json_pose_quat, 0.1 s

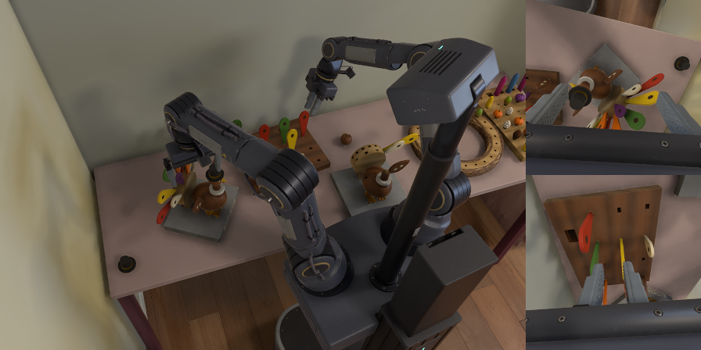R 546 -73 202, -2 32 -95, -100 3 3, 24. L 344 381 340, 0 0 -100, 0 100 0, 110. Base. Camera -413 538 1318, 55 -25 -79, -42 -91 0
{"right": {"position": [0.546, -0.073, 0.202], "rotation": [0.106, -0.687, 0.708, 0.123], "gripper": 0.024}, "left": {"position": [0.344, 0.381, 0.340], "rotation": [0.001, 0.000, -1.000, 0.000], "gripper": 0.110}, "base": [0.000, 0.000, 0.000]}

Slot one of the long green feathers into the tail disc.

{"right": {"position": [0.572, -0.036, 0.198], "rotation": [0.066, -0.694, 0.711, 0.090]}}
